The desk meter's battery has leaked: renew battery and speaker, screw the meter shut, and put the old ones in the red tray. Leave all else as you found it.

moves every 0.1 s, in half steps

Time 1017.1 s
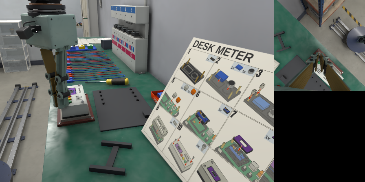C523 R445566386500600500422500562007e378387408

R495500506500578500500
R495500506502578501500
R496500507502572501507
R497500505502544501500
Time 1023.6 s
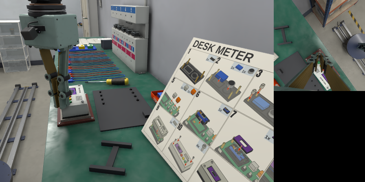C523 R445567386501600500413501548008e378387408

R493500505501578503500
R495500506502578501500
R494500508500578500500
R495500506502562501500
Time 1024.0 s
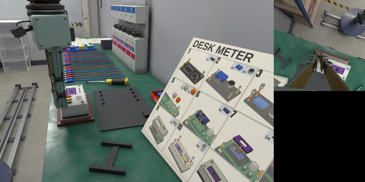C523 R444567387501600500456501590008e378386409

R498500504502532501500
hold
R500500500
hold
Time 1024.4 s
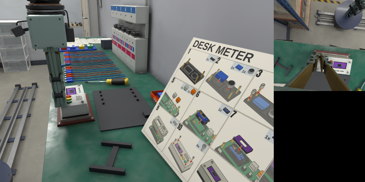C523 R444567388501600500469500595008e378386409

R498500499499498502507
hold
R500500500500500500500
hold
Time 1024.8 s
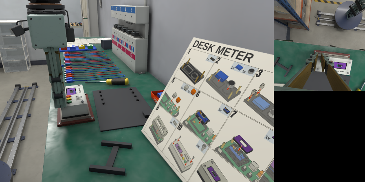C523 R444566388500600500469500595015e378386409

R501500498500484500500
R502500496500452500500
R504500493500430500500
R505500494500422500500
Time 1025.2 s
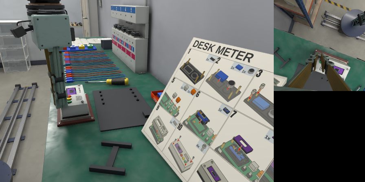C523 R444566387500600500441500581015e378386408

R505500494500422500500
R507500495500422500500
R509500496500422500500
R511500497500420500500
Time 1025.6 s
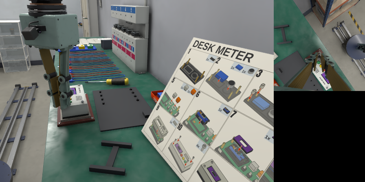C523 R446566386500600500406500533015e379387407

R510500498500418500500
R507502499498420499500
R508502502498420499500
R507500504500426500493
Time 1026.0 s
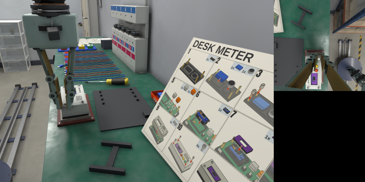C523 R448566386500600500404500472015e380388408

R505500503500454500500
R502502501500484500500
hold
R500502500500506500500
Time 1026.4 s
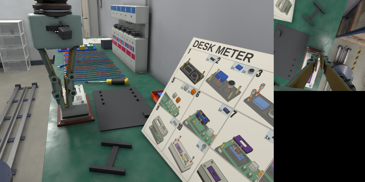C523 R448566386500600500412500452008e380388408

R496502498500536500500
R492502498500568500497
R492502498500580500500
R491500500500582500500
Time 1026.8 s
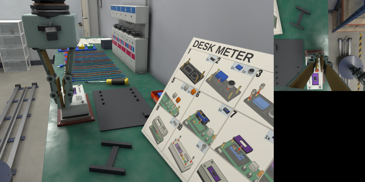C523 R447566386500600500400500492007e379388407

R490500502500582500500
R490500502500582500500
R492500503500580500500
R493500505502578501500
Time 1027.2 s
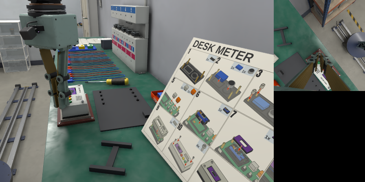C523 R445566386501600500414501552007e378387408

R495500506502578501500
R495500506501578503500
R496500507499576502507
R497500505500556500500
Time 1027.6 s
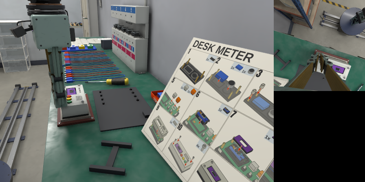C523 R444566388500600499458500591009e378386409

R498500504502526501500
hold
R502502501500498500500
R501500498500478500500
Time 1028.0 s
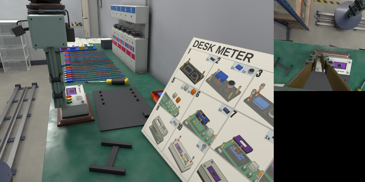C523 R444566388500600500469500595015e378386409

R503500495500446500500
R504500493500426500500
R505500494500422500500
R507500495500422500500
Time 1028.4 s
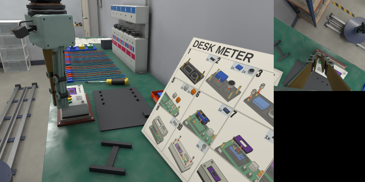C523 R445566387500600500427500569015e378387408

R507500495500422500500
R507500495500422500500
R509500496500420500500
R510500498500420500500
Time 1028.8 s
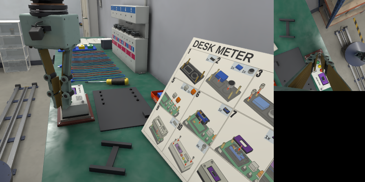C523 R446566386500600500401500515015e379387408

R508500502500418500500
R508502502500418500500
R508502502500430500493
R504500502501462498500
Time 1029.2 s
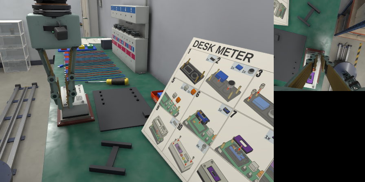C523 R448566386499600500410499457012e380388408

hold
R500500500500500500500
R500500500500510500500
R496500500500542500500
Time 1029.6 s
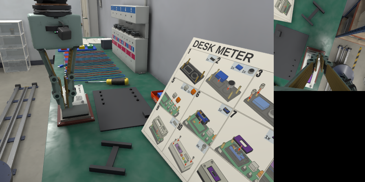C523 R448566386500600500411500455008e380388408

R492500498500570500500
R492500498500580500500
R491500500500582500500
R490500502500582500500
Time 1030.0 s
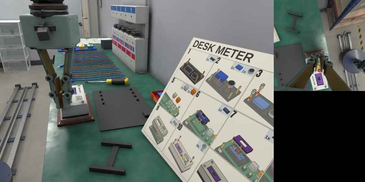C523 R446567386500600500401500511008e379387408

R490500502499580502500
R492500503501578503500
R493500505502578501500
R493500505500578500500
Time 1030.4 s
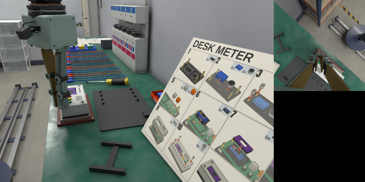C523 R445567387500600500425500566008e378387408

R495500506500578500500
R496500507502576501509
R497500505501552503500
hold
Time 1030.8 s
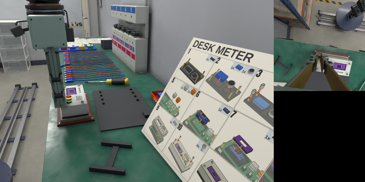C523 R444566388500600500468500595015e378386409

R502502501500502500500
R500502500500496500500
R501500498500472500500
R503500495500442500500
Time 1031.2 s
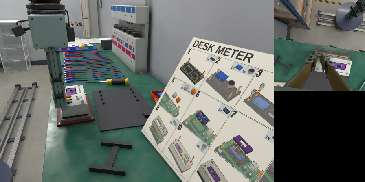C523 R444566388500600500461500592017e378386409

R504500493500424500500
R505500494500420500500
R507500495500422500500
R507502495500422500500
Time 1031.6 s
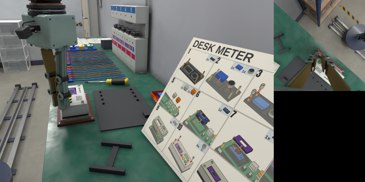C523 R445566386500600500416500555017e378387408

R509502496500420500500
R510502498500420500500
R510502498500420500500
R509502500500420500500
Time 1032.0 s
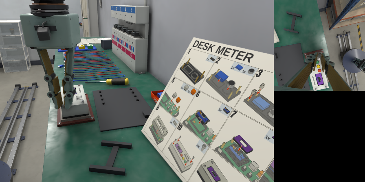C523 R447566386500600500400500496017e379388407

R507502504500420500500
R506502505500434500483
R504502502500466500500
hold
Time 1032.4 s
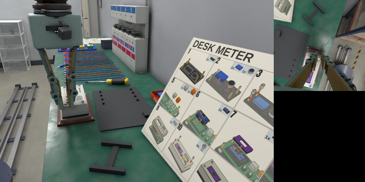C523 R448566386499600500412500452013e380388408

R500502500
hold
hold
hold
hold
